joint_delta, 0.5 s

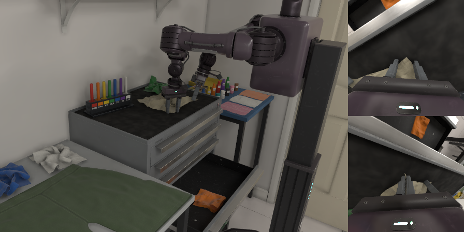R joints 92 45 -111 107 -50 2 123, 471 -97 1006, 9 35 -93, -47 84 27, 2. L joints 89 16 -110 82 -69 1 125, 506 45 973, 3 -2 -100, 52 86 0, 42. Torso joints 866. Base. Camera -250 1258 1545, 48 -79 -39, -84 -55 7

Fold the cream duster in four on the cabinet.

R500501500500500501500498 L499500499502501497501483 B500500500
